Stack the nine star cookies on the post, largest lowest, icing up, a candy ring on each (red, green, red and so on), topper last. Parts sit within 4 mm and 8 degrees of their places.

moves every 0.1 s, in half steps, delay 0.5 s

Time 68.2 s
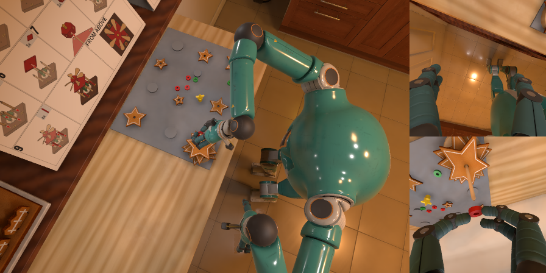C572 R500712322446582519445483418015t500480629i512514631m488511630e540658385 L537707242499600500510500599126t500575645i512426647m488426647e562683180

R500544500e492516495
R500558500t500504499i500496499m500498500e490524495
R500572500e486534492
R498580501e483544492
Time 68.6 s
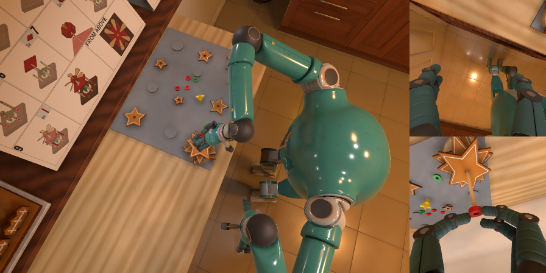C572 R501717321446582519445483418015t500480629i512514631m488511630e538661384 L537707242499600500510500599126t500575645i512426647m488426647e562683180

R500576500t500503499e486538492
R500568500
R500548500
R500532500t500502499m500501501
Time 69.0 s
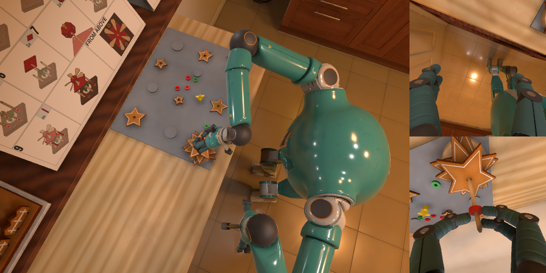C572 R501730321446582519445483418014t500481630i512514631m488510630e536666383 L537707242499600500510500599126t500575645i512426647m488426647e561683181

R500520500i500497499
Rt500501499
Rm500501500
hold
